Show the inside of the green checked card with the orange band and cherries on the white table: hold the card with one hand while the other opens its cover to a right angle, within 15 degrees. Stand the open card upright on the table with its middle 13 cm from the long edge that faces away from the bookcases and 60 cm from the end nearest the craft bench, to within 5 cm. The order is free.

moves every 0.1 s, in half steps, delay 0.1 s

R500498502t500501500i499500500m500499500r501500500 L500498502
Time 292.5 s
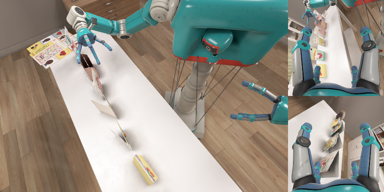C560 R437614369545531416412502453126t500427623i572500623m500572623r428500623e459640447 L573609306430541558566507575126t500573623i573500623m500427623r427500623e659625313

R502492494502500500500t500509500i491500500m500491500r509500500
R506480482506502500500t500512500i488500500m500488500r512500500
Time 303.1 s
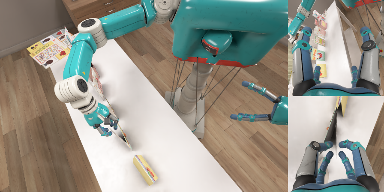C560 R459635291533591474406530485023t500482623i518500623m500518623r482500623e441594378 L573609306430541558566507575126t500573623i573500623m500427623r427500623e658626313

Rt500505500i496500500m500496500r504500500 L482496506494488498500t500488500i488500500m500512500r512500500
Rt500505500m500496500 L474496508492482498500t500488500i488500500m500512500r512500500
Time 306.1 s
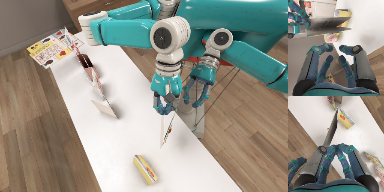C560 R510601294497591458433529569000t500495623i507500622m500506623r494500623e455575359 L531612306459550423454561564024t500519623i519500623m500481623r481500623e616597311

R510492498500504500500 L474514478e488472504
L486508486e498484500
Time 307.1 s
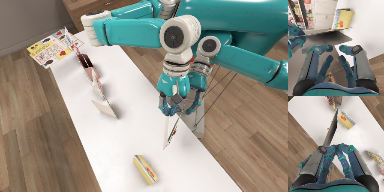C560 R512600293495591459436529571000t500495623i507500622m500506623r494500623e458573355 L526615302462550422452562563024t500519623i519500623m500481623r481500623e612591313

hold
hold
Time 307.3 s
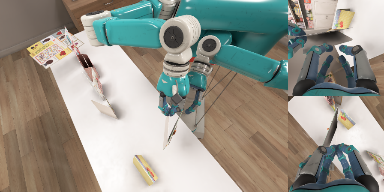C560 R512600293495591459436529571000t500495623i507500622m500506623r494500623e458573355 L526615302462550422452562563024t500519623i519500623m500481623r481500623e612591313

L494506496500504500500e504494498
L488518490500506500500e504484498
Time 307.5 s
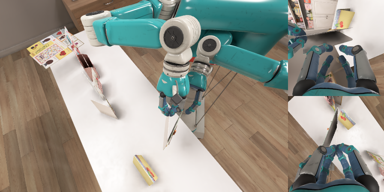C560 R512600293495591459436529571000t500495623i507500622m500506623r494500623e458573355 L526615302462550422452561563024t500519623i519500623m500481623r481500623e612591313

L484524480498506502500e504478498
L480524474500506502500e500484500
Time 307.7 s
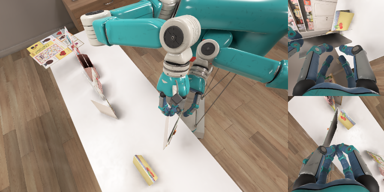C560 R512600293495591459436529571000t500495623i507500622m500506623r494500623e458572355 L524618301460550423454562564024t500519623i519500623m500481623r481500623e612589313

Ri479499486 L482520474e496492502
L486514478500502500500e496502502
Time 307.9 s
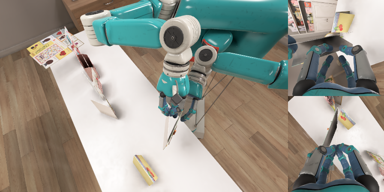C560 R512600293495591459436529571000t500495623i507500622m500506623r494500623e458572355 L522621297458549424454561565024t500519623i519500623m500481623r481500623e612587313

L490510484
L494504490
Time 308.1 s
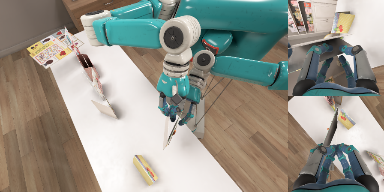C560 R512600293495591459436529571000t500495623i507500623m500506623r494500623e458572355 L520623295458549424455561565024t500519623i519500623m500481623r481500623e611587313

Rt500519486i479499485m500479485 L498500496
Ri479499486
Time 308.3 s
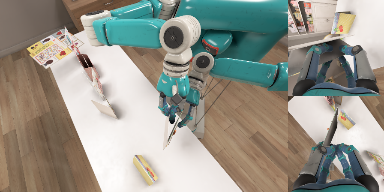C560 R512600293495591459436529571000t500495623i507500623m500506623r494500623e458573355 L520623294458549424455561565024t500519623i519500623m500481623r481500623e611588313

Ri479499486
Ri479499486
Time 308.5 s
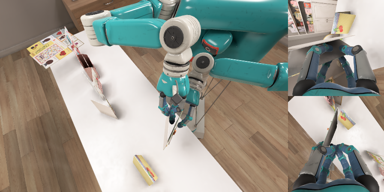C560 R512600293495591459436529571000t500495623i507500623m500506623r494500623e458572355 L520623294458549424455561565024t500519623i519500623m500481623r481500623e611588313

Ri479499486 Lt500495500i495500500m500504500r504500500
Ri479499486 Lt500494500m500505500r505500500
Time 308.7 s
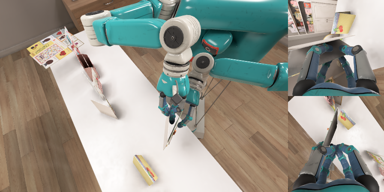C560 R512600293495591459436529571000t500495623i507500623m500506623r494500623e458572355 L520623294458549424455561565024t500519623i519500623m500481623r481500623e611588313

Ri479499486 Lt500494500i494500500
Ri479499486 Lt500494500i494500500m500505500r505500500
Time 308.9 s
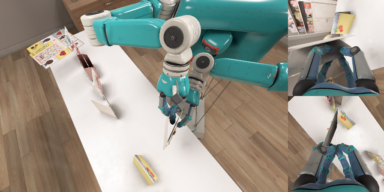C560 R512600293495591459436529571000t500495623i507500623m500506623r494500623e458572355 L520623294458549424455561565016t500514624i515500623m500484623r484500623e611588313

Ri479499486 Lt500494500i494500500m500505500r505500500
Ri479499486 Lt500494500i494500500m500505500r505500500
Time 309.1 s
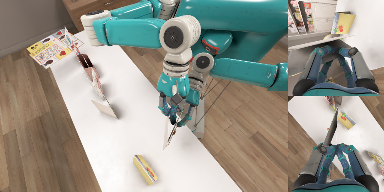C560 R512600293495591459436529571000t500495623i507500623m500506623r494500623e458572355 L520623294458549424455561565011t500511624i512500624m500487623r487500623e611588313

Ri479499486 Lt500494500i494500500m500505500r505500500
Ri479499486 Lt500494499i494500499m500505500r505500500
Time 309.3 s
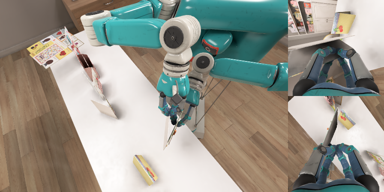C560 R512600293495591459436529571000t500495623i507500623m500506623r494500623e458572355 L520623294458549424455561565005t500508624i509500624m500489623r489500623e611588313

Ri479499486 Lt500499499i494500499m500501500
Ri479498486 Lt500492495i489500493m500510494r510500494
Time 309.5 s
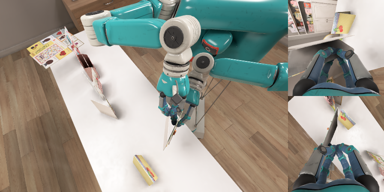C560 R512600293495591459436529571000t500495623i507500623m500506623r494500623e458572355 L520623294458549424455561565003t500507625i508500625m500490624r491500624e611588313

Ri479498486 Lt500485490i480500486m500519487r518500487
Rt500520486i479498486 Lt500481487i475500480m500524482r523500482
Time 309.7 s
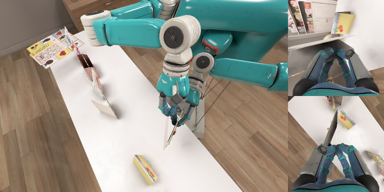C560 R512600293495591459436529571000t500495623i507500623m500506623r494500623e458572355 L520623294458549424455561565001t500507624i507500624m500492623r492500623e611588313

Ri479498486 Lm500522484r522500484
R498498502500498500500i479498486 L506498498500508500500i476500482m500521485r521500485
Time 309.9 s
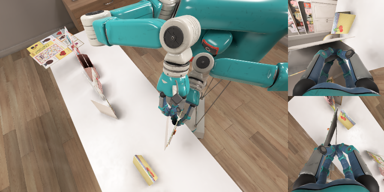C560 R512600293495591459436529571000t500495623i507500623m500506623r494500623e458572355 L520623294458549424455561565000t500506623i506500623m500493622r493500622e611588313

R496498502500494500500i479498486 L514498494500516500500
R494498502500490500500i479498486 L522498488500524500500
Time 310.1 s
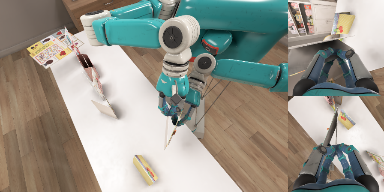C560 R511600293496591459435529570000t500495623i507500623m500506623r494500623e458573356 L520623293455549426457561567000t500506623i506500623m500493622r493500622e613588312

R492496504500490500500i479498486 L524496484500530500500
R490496504500488500500i479498486 L524496482500534500500
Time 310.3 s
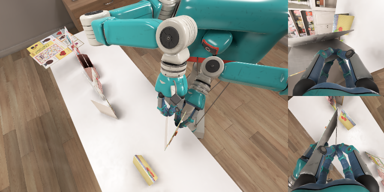C560 R511600293497591458432529568000t500495623i507500623m500506623r494500623e457573356 L523623292448549431464561570000t500506623i506500623m500493622r493500622e618588310

R490498502500488500500i479498486 L524498482500534500500
R490498502500488500500i479498486 L522498480500534500500
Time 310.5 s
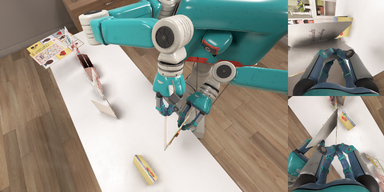C560 R510600293499591458429529565000t500495623i507500623m500506623r494500623e456573358 L525623290439549438473561574000t500506623i506500623m500493622r493500622e626587307

R490496502500488500500i479498486 L520498478500534500500
R488496502500488500500i479498486 L520498476500534500500
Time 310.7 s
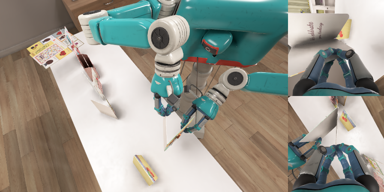C560 R509600293501591458427529561000t500495623i507500623m500506623r494500623e455574359 L527623287432549446483561577000t500506623i506500623m500493622r493500622e633587305

R490498502500488500500i479498486 L518498474500534498500
R490498500500488500500i479498486 L516498474500534498500
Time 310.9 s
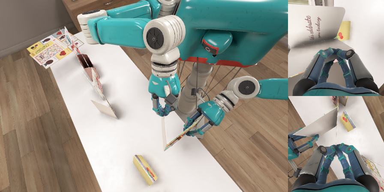C560 R507600293503591459424529558000t500495623i507500623m500506623r494500623e454574360 L529624285426549455493561579000t500506623i506500623m500493622r494500622e639586304

R490496500500488500500i479498486 L514496474500534500500
R490496500500488500500i479498486m500479486 L510498478500534500500
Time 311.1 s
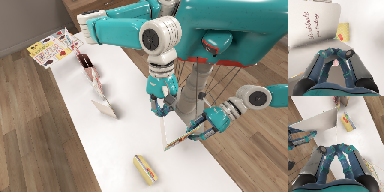C560 R506600293505591459421529555000t500495623i507500623m500506623r494500623e453575361 L530624282421550465504561579000t500506623i506500623m500493622r494500622e643583304

R490496502500488502500i479498486 L506498480500534500500
R492498502500490502500i479498487 L500500486500528502500
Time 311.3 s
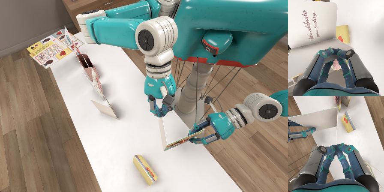C560 R505600292507591459419529551000t500495623i507500623m500506623r494500623e452575362 L531624280417550476514561578000t500506623i506500623m500493622r494500622e644577305

R494496502500494500500i479498486 L502490482500520502500
R496496502i479498486 L506486486498510500500
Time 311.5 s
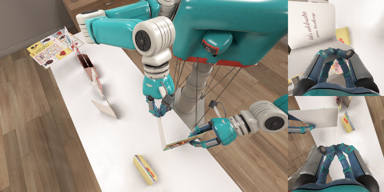C560 R505600292508591460417529548000t500495623i507500623m500506623r494500623e452575362 L531625278415549483520561577000t500506623i506500623m500493622r494500622e638565308

Ri479498486
Ri479498486 L506500500m500520486r520500486
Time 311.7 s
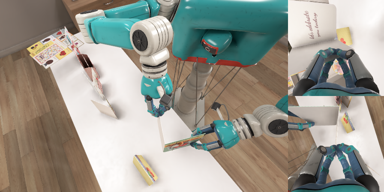C560 R504600293509591459417529548000t500495623i507500623m500506623r494500623e451575362 L531623276414549485522562575000t500506623i506500623m500493622r494500622e631556313

Ri479498486
Ri479498486
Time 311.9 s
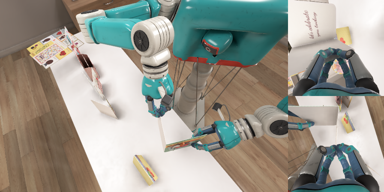C560 R504600292509591460417529548000t500495623i507500623m500506623r494500623e451575363 L532623276414549485522562576000t500506623i506500623m500493622r494500622e631556313

R500498502498498500500i479498486 Lt500485490i480500486m500517489r516500489
R502498502i479498486 Lt500494497i492500496m500507497r507500497
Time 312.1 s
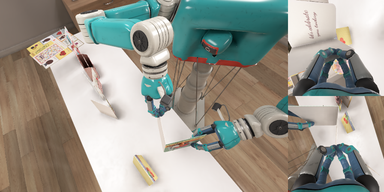C560 R504600292509591459417529548000t500495623i507500623m500506623r494500623e451575362 L532623276414549485522562576000t500506623i506500623m500493622r494500622e631556313

R502498502500500500500i479498486 Lt500501500i501500500m500499500r499500500
R500496502i479498486 Lt500502500i502500500m500498500r498500500
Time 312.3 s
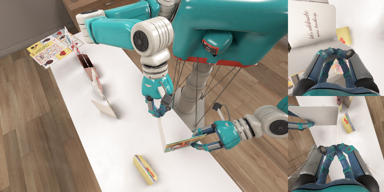C560 R504600292509591459417529547000t500495623i507500623m500506623r494500623e451576363 L532623276414549485522562576001t500507624i507500624m500492623r493500623e631556313

Ri479498486 Lt500503499i503500499m500497499r497500499
Ri479498486 Lt500503499i503500499m500496499r497500499
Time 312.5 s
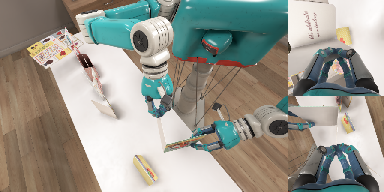C560 R504600292509591459417529547000t500495623i507500623m500506623r494500623e451576363 L532623276414549485522562576004t500508624i508500624m500491623r491500623e631556313

Ri479498486 Lt500512499i511500499m500488500r488500500
Ri479498486 Lt500520500i519500500m500479501r481500501
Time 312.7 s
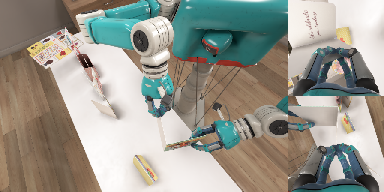C560 R504600292509591459417529547000t500495623i507500623m500506623r494500623e451576363 L532623276414549485522562576008t500511623i510500623m500489622r489500622e631556313

Ri479498486 Lt500524500i525500500m500474501r475500501
Ri479498486 Lm500483501r482500501
